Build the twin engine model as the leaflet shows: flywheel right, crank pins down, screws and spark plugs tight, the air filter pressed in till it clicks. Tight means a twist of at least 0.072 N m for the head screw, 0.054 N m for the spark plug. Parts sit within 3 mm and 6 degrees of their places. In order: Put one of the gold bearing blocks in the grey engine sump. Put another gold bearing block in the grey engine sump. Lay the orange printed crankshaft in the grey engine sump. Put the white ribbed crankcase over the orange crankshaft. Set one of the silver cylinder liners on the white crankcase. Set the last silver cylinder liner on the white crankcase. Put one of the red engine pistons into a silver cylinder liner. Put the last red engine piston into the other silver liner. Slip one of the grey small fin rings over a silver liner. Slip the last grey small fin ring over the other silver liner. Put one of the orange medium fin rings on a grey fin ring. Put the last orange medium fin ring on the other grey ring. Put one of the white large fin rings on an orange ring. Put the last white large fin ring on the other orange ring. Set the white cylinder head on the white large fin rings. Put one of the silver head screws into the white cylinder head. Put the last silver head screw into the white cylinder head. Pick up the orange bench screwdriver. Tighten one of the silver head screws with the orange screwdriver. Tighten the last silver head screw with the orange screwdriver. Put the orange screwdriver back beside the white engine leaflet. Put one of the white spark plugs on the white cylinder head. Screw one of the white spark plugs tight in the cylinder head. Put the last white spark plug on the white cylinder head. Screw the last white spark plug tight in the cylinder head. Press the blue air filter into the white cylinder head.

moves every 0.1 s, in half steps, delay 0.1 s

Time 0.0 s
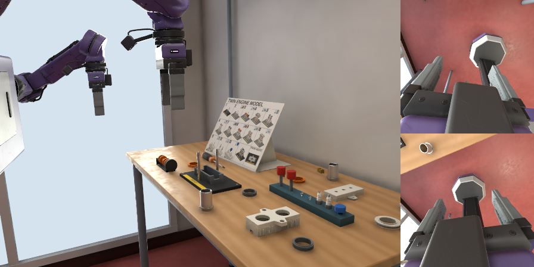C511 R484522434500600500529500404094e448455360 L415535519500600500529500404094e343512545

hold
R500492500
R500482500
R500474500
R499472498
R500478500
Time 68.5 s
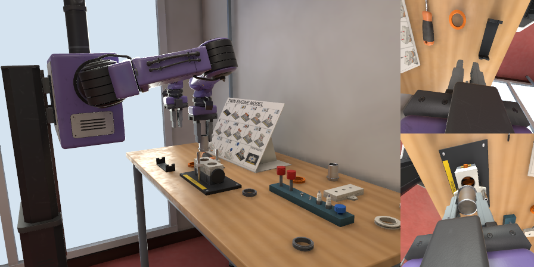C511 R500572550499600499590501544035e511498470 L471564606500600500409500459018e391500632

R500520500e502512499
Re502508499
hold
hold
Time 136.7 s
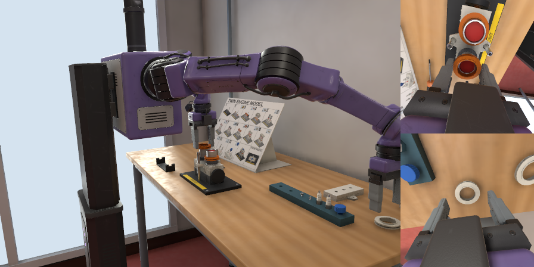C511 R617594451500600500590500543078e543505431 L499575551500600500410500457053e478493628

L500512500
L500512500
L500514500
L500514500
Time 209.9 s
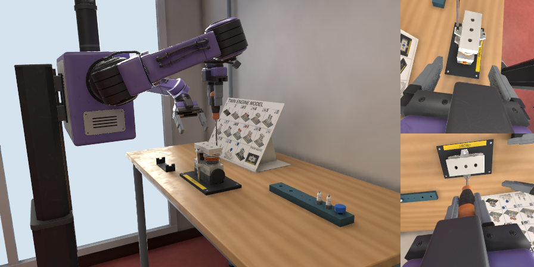C511 R511535548500600500479500598029e516482464 L491561569530571436410500457094e398509636

R500502500499652498500
R500502500498652501500
R500502500498652501500e468442505
R500502500498652501500
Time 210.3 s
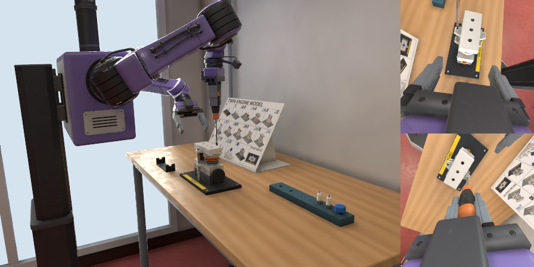C511 R512535548499600500554500584029e512472464 L491561569530571436410500457094e398509636

R498502501498652501500e461446509
R498502501498652501500
R498502501498652501500e455448514
R500502500498652501500
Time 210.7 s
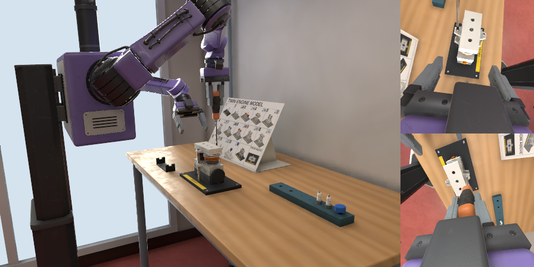C511 R512535548499600500600501500029e504462466 L491561569530571436410500457094e398509636

R499502498500652500500e448450518
R499502498500652500500
R498502501498652501500
R498502501498652501500e437458531
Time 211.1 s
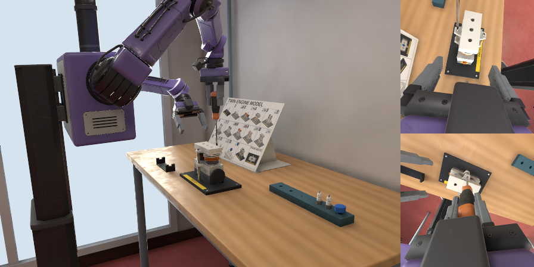C511 R512535548500600501562501422029e495453470 L491561569530571436410500457094e398509636

R498502501498652501500
R498502501500652500500
R497502499500652500500e431472537
R498502501500652500500
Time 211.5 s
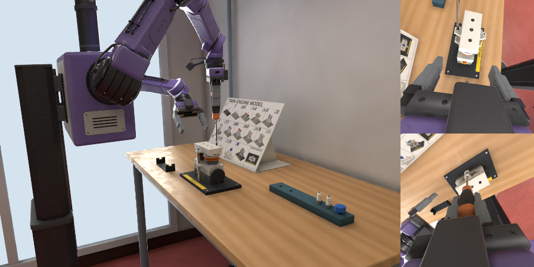C511 R512535548500600501478501402029e483447476 L491561569530571436410500457094e398509636

R498502501500650500500
R498500501500642500500e442490536
R498496501499602498500e469494518
R500490500499546498500
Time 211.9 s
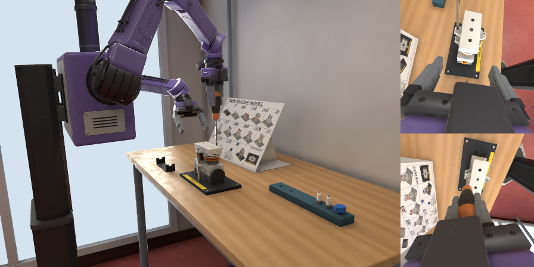C511 R511535548501600500418501443029e474445481 L491561569530571436410500457094e398509636

R500490500500470500500
R501492497501406502500e550508467
R499498498501366502500e568516458
R502498499501352502500
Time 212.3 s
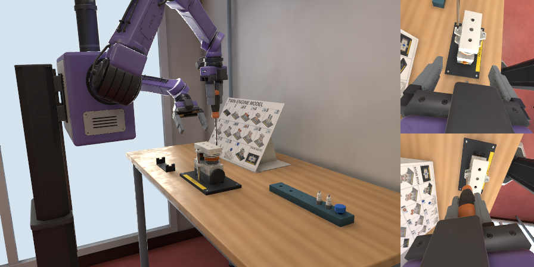C511 R511534548500600501456500410029e480446477 L491561569530571436410500457094e398509636

R500500500500350500500e575530462
R501498502500350500500
R500500500500348500500
R500500500500348500500
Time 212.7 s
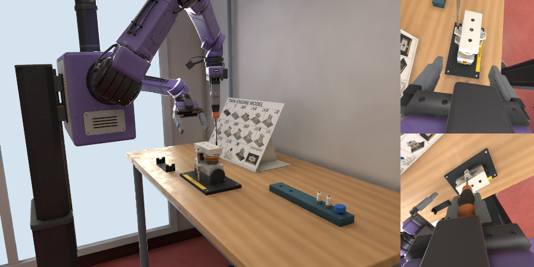C511 R511534548500600500532500405029e492451471 L491561569530571436410500457094e398509636

R502500499500348500500
R500500500500348500500
R500498500500350500500e555550480
R499500498500350500500
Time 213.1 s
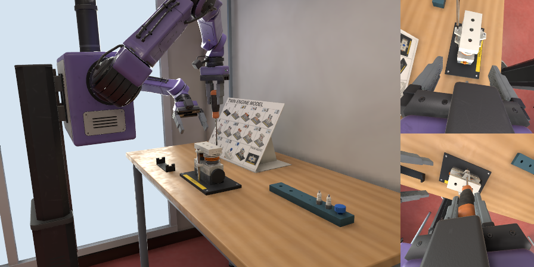C511 R511534548499600500594500465029e501458467 L491561569530571436410500457094e398509636

R499500498501348502500
R502500499500348500500e546558488
R500500500500348500500
R500500500500348500500
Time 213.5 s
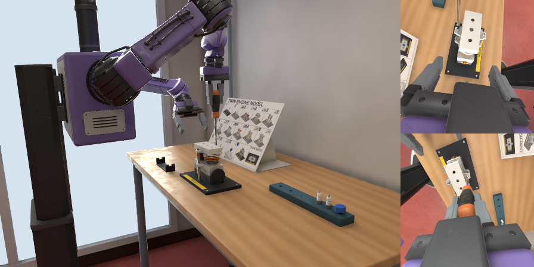C511 R511534548499600499580501560029e509468465 L491561569530571436410500457094e398509636

R500500500500348500500e535560496
R500500500500348500500
R500500500500348500500e531564498
R500500500500348500500
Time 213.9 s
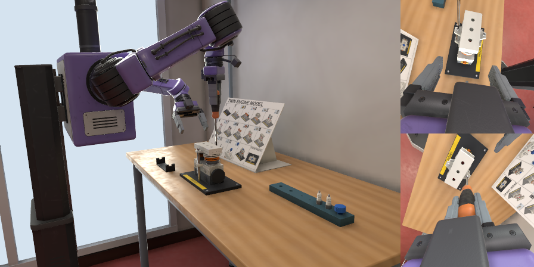C511 R511534548500600499503501600029e514478464 L491561569530571436410500457094e398509636

R500500500501348502500e524562502
R500500500501356502500
R500502500500398500500
R500502500500446500500
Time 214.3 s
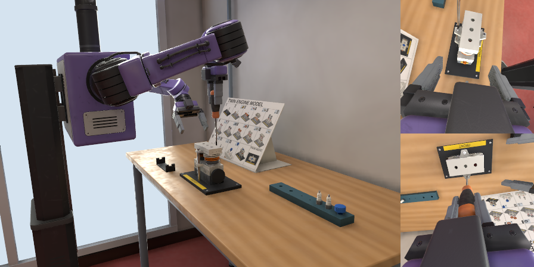C511 R512534548500600499434501575029e518487465 L491561569530571436410500457094e398509636

R499506498
R499506498
R499506498
R500504500500500500500
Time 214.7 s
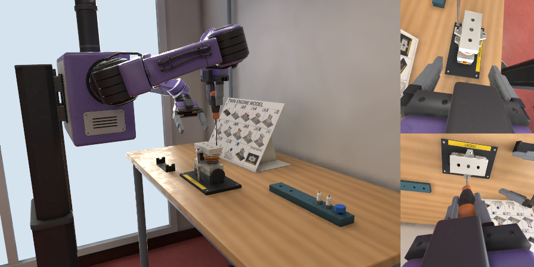C511 R511535548500600500431500573029e518488465 L491561569530571436410500457094e398509636

hold
hold
R499500498
hold
R499500498500526500500e499496498
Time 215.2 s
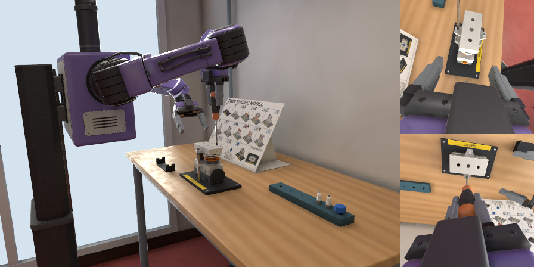C511 R512535548500600500431500573029e518488465 L491561569530571436410500457094e398509636

R499500498500574500500
R500500500498618501500e487458498
R500502500498642501500
R500502500498650501500e478442501
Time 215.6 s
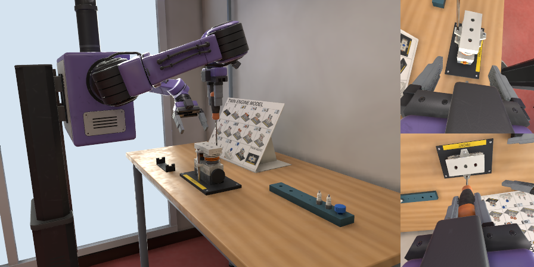C511 R512535548500600500479500598029e517483464 L491561569530571436410500457094e398509636

R498502501498652501500
R498502501498652501500e471444503
R498502501498652501500
R500502500498652501500e466446506
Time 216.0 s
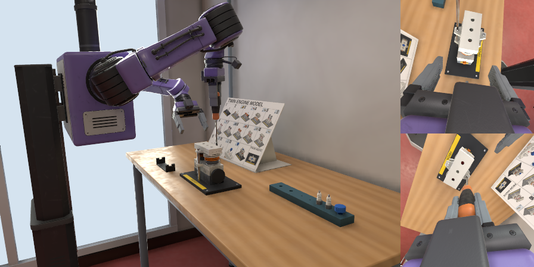C511 R512535548500600500563500578029e512472465 L491561569530571436410500457094e398509636

R500502500498652501500
R499502498500652500500e461446509
R497502499500652500500
R498502501500652500500e453448515
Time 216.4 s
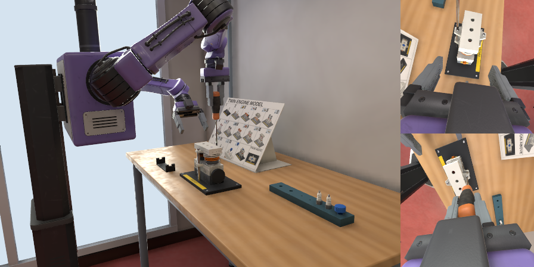C511 R511535548500600500600500500029e505463466 L491561569530571436410500457094e398509636

R498502501498652501500
R500502500498652501500e446454522
R500502500498652501500
R498502501500652500500
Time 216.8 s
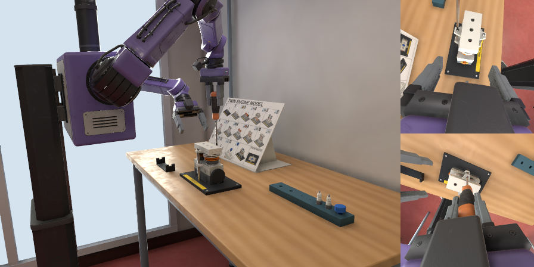C511 R512535548500600500563500422029e496454470 L491561569530571436410499457094e398509636

R498502501500652500500e435460531
R498502501500652500500
R498502501500652500500
R498502501500652500500e430476538
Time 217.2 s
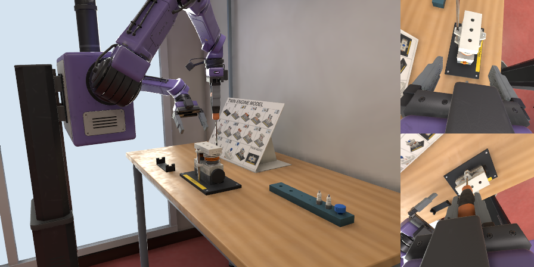C511 R512535548500600500478500402029e484448475 L491561569530571436410500457094e398509636

R500502500500652500500
R500498500499624498500
R500492500499578498500
R498490501499506498500
